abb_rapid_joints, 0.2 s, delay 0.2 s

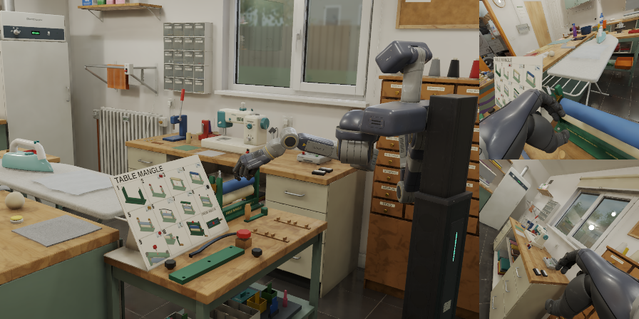R joints 47 34 -7 127 22 -88 -4, 461 -422 279, 55 -20 -81, 76 -28 59, 56, tips 15 11 125, 23 82 126, 7 82 125, -10 40 66, -22 39 60. L joints -57 73 82 114 -65 -54 17, 523 290 174, 43 -5 -90, -40 -91 -14, 23, tips 15 -28 124, 24 -66 125, 6 -66 125, -10 -40 66, -22 -39 60. Torso joints 553. Base. Camera -821 1450 644, 74 -63 -22, -64 -77 3
T_ROB_R: MoveAbsJ [47.3,33.9,-6.9,127.0,21.6,-87.7,-3.5], vmax, fine, tool0;
T_ROB_R: g_MoveTo 56.2;
T_ROB_R: Set_thumb [14.8,11.1,124.6];
T_ROB_R: Set_index [23.4,82.3,125.6];
T_ROB_R: Set_middle [6.7,82.4,125.2];
T_ROB_R: Set_ring [-9.9,39.7,65.6];
T_ROB_R: Set_little [-21.5,39.2,59.7];
T_ROB_L: MoveAbsJ [-57.1,73.1,82.0,113.5,-65.3,-54.4,16.8], vmax, fine, tool0;
T_ROB_L: g_MoveTo 23.0;
T_ROB_L: Set_thumb [15.4,-27.9,124.1];
T_ROB_L: Set_index [23.7,-66.1,125.4];
T_ROB_L: Set_middle [6.3,-65.8,125.2];
T_ROB_L: Set_ring [-9.8,-39.9,65.9];
T_ROB_L: Set_little [-21.6,-38.8,59.7];
Set_torso [552.7];
Set_base [0.0,0.0,0.0];

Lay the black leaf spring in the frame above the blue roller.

T_ROB_R: Set_thumb [14.8,11.2,124.6];
T_ROB_R: Set_index [23.4,82.4,125.7];
T_ROB_R: Set_ring [-9.9,39.6,65.5];
T_ROB_R: Set_little [-20.8,39.1,59.3];
T_ROB_L: MoveAbsJ [-40.1,66.5,83.7,119.2,-39.1,-71.0,-23.0], vmax, fine, tool0;
T_ROB_L: Set_thumb [15.7,-27.3,124.5];
T_ROB_L: Set_index [23.7,-66.9,125.4];
T_ROB_L: Set_middle [6.4,-66.4,125.4];
T_ROB_L: Set_ring [-9.9,-39.8,65.9];
T_ROB_L: Set_little [-21.2,-38.9,59.2];
